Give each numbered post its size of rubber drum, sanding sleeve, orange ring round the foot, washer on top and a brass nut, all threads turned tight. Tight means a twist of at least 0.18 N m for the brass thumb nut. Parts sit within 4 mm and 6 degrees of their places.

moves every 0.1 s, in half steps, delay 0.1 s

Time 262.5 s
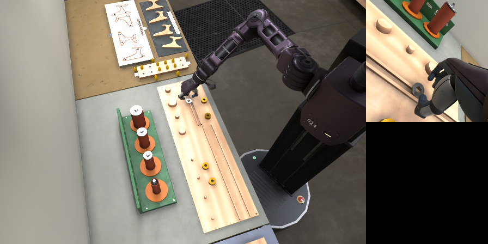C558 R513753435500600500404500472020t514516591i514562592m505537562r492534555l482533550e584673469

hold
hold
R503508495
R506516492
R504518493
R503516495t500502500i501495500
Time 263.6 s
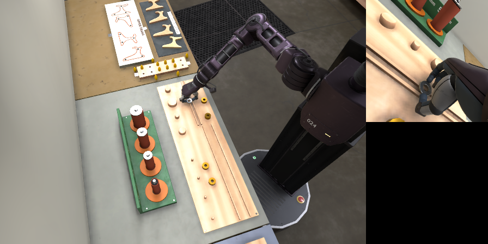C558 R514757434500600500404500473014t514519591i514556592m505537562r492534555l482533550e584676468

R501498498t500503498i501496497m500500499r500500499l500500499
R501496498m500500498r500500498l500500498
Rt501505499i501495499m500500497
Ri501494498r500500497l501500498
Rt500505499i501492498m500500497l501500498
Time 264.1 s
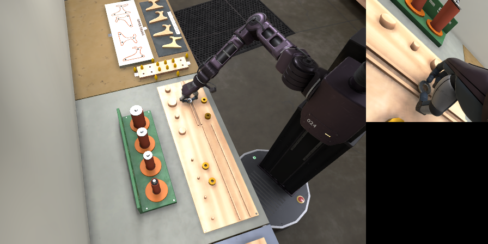C558 R514757434500600500404500473013t514521590i515556592m505537559r492534553l482533548e584675469

R499498498t500506498i501491496r500500498
Rt500507497i501490496m500500497r499500498l500500498
Rt500508497i502490495
R501494498
R501486498t500509497i502488494m500500498r500501498l500501498
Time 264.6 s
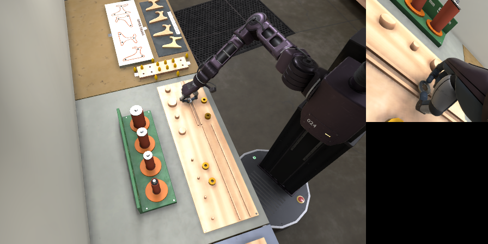C558 R514756434500600500404500472012t514522590i514555592m505537556r491533550l482533546e584675469

R497476484
R489468464t500510496i502487493m500500498r500501498
R482462437
R475464414
R471466400499500502500m500501499r500501499l500501499
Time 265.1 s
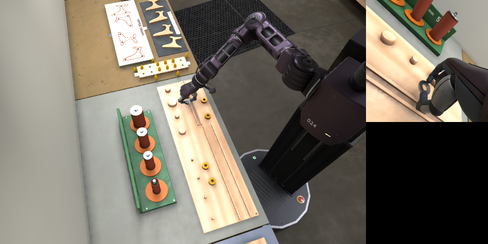C558 R510749423500600500404500473012t514522591i514555593m505537554r492535548l482534544e580675467

R470466396e426494469
R470466398e414474461
R472468396e406466450
R472468396e408468443
R474468395e418476439
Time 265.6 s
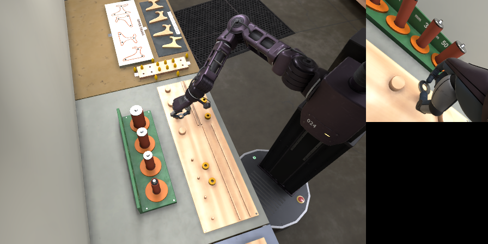C558 R502740397499600499404499473012t514522591i514556593m505538553r492535548l482535543e559670457

R474470395498500501500
R472468396
R470468398
R472466398
R472468398498500501500
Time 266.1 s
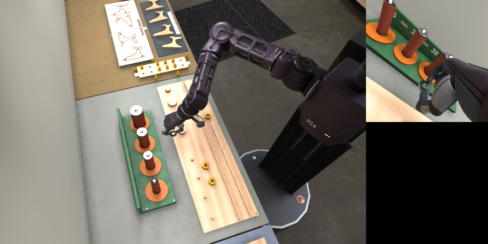C558 R495733371499600498404499473012t514522590i514556593m505538553r492535548l482535543e541666438

R472468398
R472468398t500509497i503487493r500501499
R472466396e464476406
R472468398
R472468398
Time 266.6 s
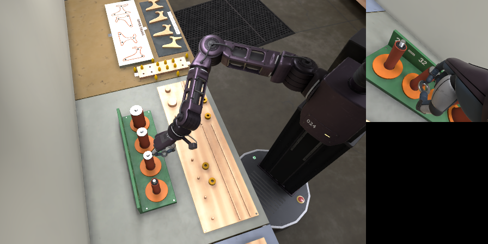C558 R487724344499600498404499473012t514522591i515556593m505538553r492536547l482535543e530661414

R476472403498500501500
R478476411
R482484430499500502500
R488490451
R494496473
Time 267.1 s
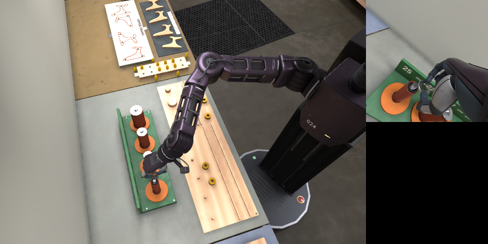C558 R481720324499600497404498473012t514522591i516556593m505538553r492536547l482535543e528660394

R499498488
Rt501509497i501486492
hold
hold
hold
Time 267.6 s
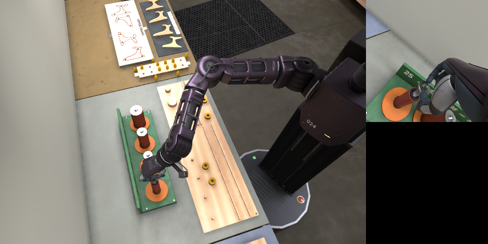C558 R480720323499600497404498473012t514522591i514556593m505538553r492536547l482535543e528660393

hold
R505498503
hold
hold
hold
R504508501502502508500
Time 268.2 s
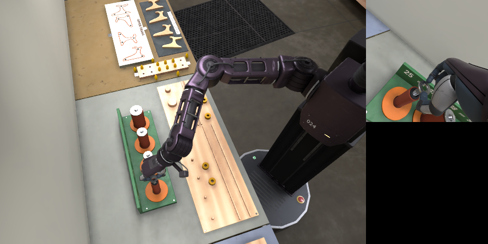C558 R480720323499600497404498473012t514522591i514555593m505538553r492536547l482535543e528660393

R504518501506502515500e500504494
R504522501506500515500e500506492
R504518499e500506494
R502514501e499508496
R502508501501500502500e499506498
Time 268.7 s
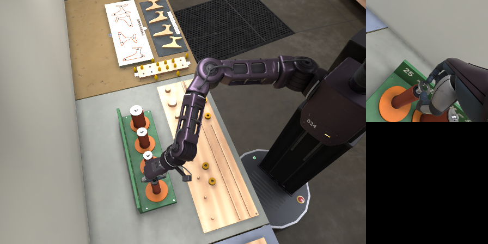C558 R480725323491600500404491473012t514522591i514555593m505538553r492536547l482535543e527662392

hold
R504500499
R502498499
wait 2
R502504499
R502508499
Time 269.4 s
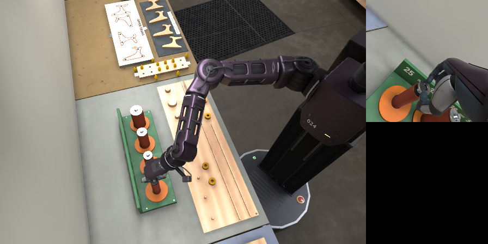C558 R480725323490600500404491473012t514522591i514555593m505538553r492536547l482535543e527662391

R504510499
R504510499
R504506501498500501500
hold
hold
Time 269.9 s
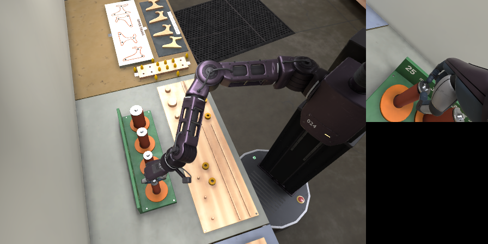C558 R480728323490600499404490473012t514522591i514555593m505538553r492536547l482535543e527664391

R502498499
hold
Rt500504499i501493496
Rt500499500i500499500
Rt500498500i500502500
Rt499496501i499505500
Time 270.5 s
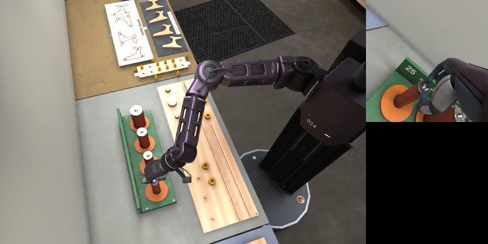C558 R480728323490599499404490473013t514520591i514556593m505538553r492536547l482535543e527664391

Rt499496500i499507500
Rt500498499i500505499m500499504r500500501l500499503
Ri500502499m500500505r500498505
Ri500500499m500500505r500499504l501498505
Rm500500505r500498506
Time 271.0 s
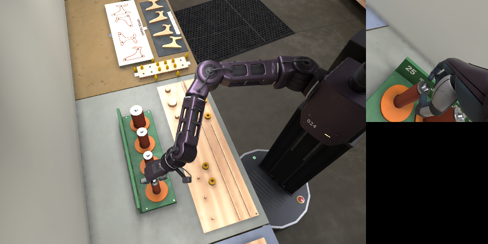C558 R480728323490599499404490473020t514517590i514562592m505537558r492535550l482534546e527664391

Ri500499500m500499504l500500502
Rm500499503r500499504l500500501
Rm500500502r500500502l500500502
hold
R502496499
R502480499
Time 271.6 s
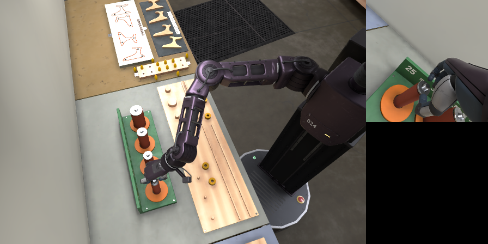C558 R480728323490599499404490473019t514517590i514561592m505537562r492534555l482533550e527664391

R506464500
R520462505501498498500
R540474507501496498500
R568498511501490498500e501488531
R588520516501486496500e501496531
